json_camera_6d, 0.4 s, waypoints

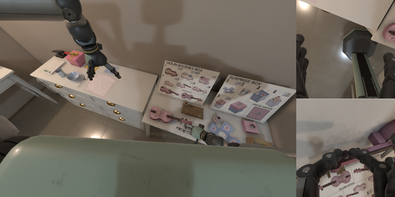R 298 213 742, -27 -8 96, -93 -23 -29, 8, tips 0 -13 144, 23 78 145, 0 12 146, -23 78 145. L -237 -126 545, 0 51 86, 100 5 -3, 126, tips 0 76 145, 23 -74 147, 0 -74 147, -23 -74 147. Base. Camera 798, 0 -51 -86
{"right": {"position": [0.298, 0.213, 0.742], "rotation": [-0.240, 0.971, 0.015, -0.931, -0.226, -0.285], "gripper": 0.008, "thumb": [0.000, -0.013, 0.144], "index": [0.023, 0.078, 0.145], "middle": [0.000, 0.012, 0.146], "ring": [-0.023, 0.078, 0.145]}, "left": {"position": [-0.237, -0.126, 0.545], "rotation": [0.057, -0.858, 0.511, 0.998, 0.049, -0.029], "gripper": 0.126, "thumb": [0.000, 0.076, 0.145], "index": [0.023, -0.074, 0.147], "middle": [0.000, -0.074, 0.147], "ring": [-0.023, -0.074, 0.147]}, "base": [0.000, 0.000, 0.000]}

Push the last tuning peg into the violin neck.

{"right": {"position": [0.302, 0.206, 0.747], "rotation": [-0.241, 0.970, 0.015, -0.931, -0.227, -0.285], "gripper": 0.000, "thumb": [0.000, -0.003, 0.139], "index": [0.023, 0.078, 0.145], "middle": [0.000, -0.006, 0.138], "ring": [-0.023, 0.078, 0.145]}, "left": {"position": [-0.238, -0.126, 0.545], "rotation": [0.057, -0.858, 0.511, 0.998, 0.049, -0.029], "gripper": 0.126, "thumb": [0.000, 0.076, 0.145], "index": [0.023, -0.074, 0.147], "middle": [0.000, -0.074, 0.147], "ring": [-0.023, -0.074, 0.147]}, "base": [0.000, 0.000, 0.000]}
